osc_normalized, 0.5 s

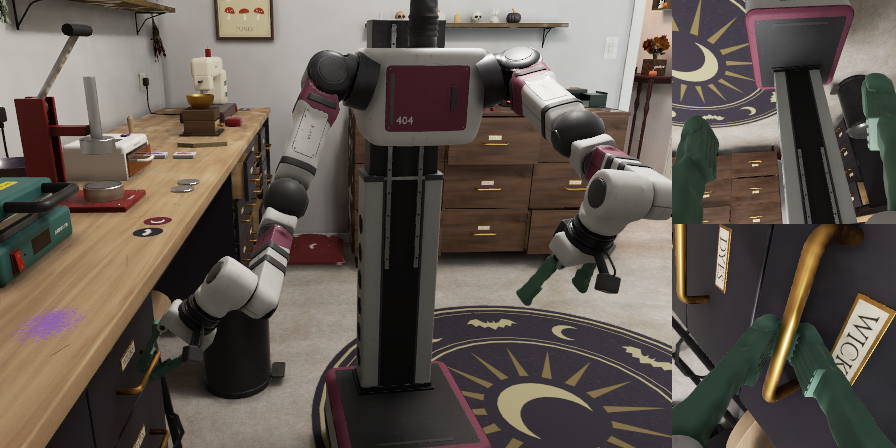R 434 -551 59, -7 -67 -74, -8 -74 67, 8. L 494 118 192, -45 -9 -89, 24 -97 -2, 100. Camera 1283 -345 578, -94 12 -31, 13 99 0

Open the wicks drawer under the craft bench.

[0.033, 0.361, -0.006, 0.004, 0.002, 0.007, 1.00, 0.000, -0.002, 0.000, 0.000, 0.000, 0.000, -1.00]
